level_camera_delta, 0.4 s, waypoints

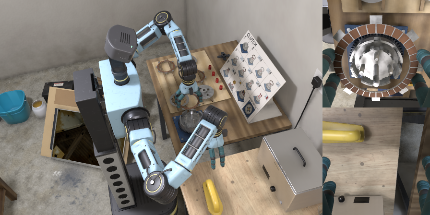R 115 1084 680, 0 100 0, -23 0 97, 112, tips 19 -66 131, 19 66 131, -19 66 131, -19 -66 131. L 39 1176 1041, -1 100 1, 97 0 25, 100, tips 19 58 132, 19 -59 132, -19 -58 132, -19 58 132. Base. Camera 1335, -6 76 65, 100 8 0

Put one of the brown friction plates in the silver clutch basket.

R500500501500500500500t500500500i500500500m500500500r500500500 L513546453498502499485t500496501i500508502m500508502r500493501 B500500500
